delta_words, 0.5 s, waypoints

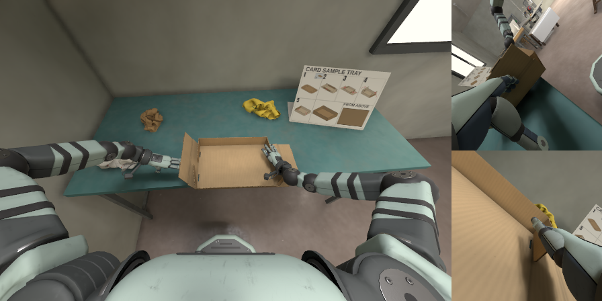R 210 676 406, -23 92 33, 1 -34 94, 24, tips 47 87 62, 22 119 83, 5 129 86, -15 122 82. L -242 618 315, 22 98 1, -98 22 0, 81, tips 12 31 89, 17 -110 90, 3 -111 91, -11 -111 88. Base. Head 0 55. Camera 1467, 0 82 57, 100 0 0

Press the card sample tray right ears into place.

R right 0 tipaway 0 close 1t500500500i501503495m500500500r500500499 L left 51 down 24 tipaway 0t500500500i500500500m501500500r500500500 B500500500
